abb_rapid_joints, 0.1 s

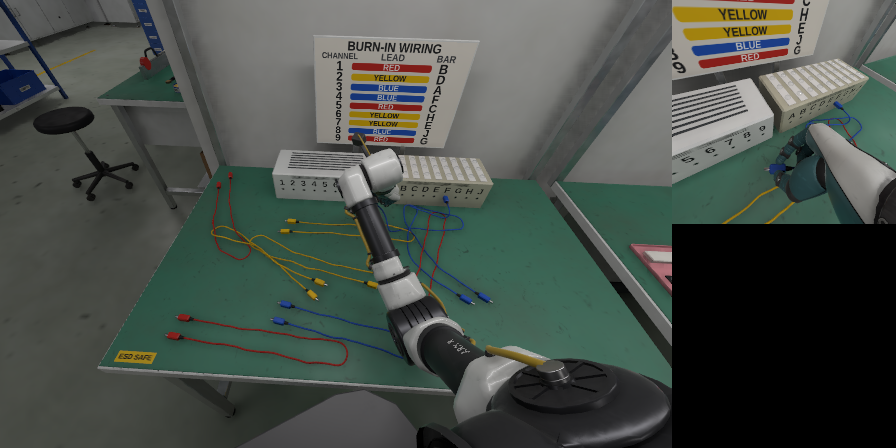R joints 31 14 93 -8 -93 82, 577 -375 921, 39 26 -89, 22 -96 -18, 0, tips 15 37 123, 21 58 124, 7 45 63, -10 43 56, -22 42 51. Torso joints 334. Base. Head -25 44. Camera 88 -39 1435, 62 -30 -73, -42 -91 2
MoveAbsJ [31.1,14.2,92.7,-7.8,-92.8,82.1], vmax, fine, tool0;
g_MoveTo 0.0;
Set_thumb [14.8,37.1,122.8];
Set_index [20.8,58.3,124.4];
Set_middle [6.5,44.7,63.0];
Set_ring [-9.9,42.9,55.8];
Set_little [-22.1,41.7,51.1];
Set_torso [334.1];
Set_base [0.0,0.0,0.0];
Set_head [-25.0,44.1];

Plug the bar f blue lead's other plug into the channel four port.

MoveAbsJ [34.7,12.9,86.0,-16.5,-98.0,93.3], vmax, fine, tool0;
Set_thumb [21.6,57.1,114.7];
Set_index [19.8,38.7,115.6];
Set_middle [6.5,44.7,62.9];
Set_ring [-10.0,42.9,55.8];
Set_little [-21.7,41.6,51.3];
Set_head [-24.9,44.1];
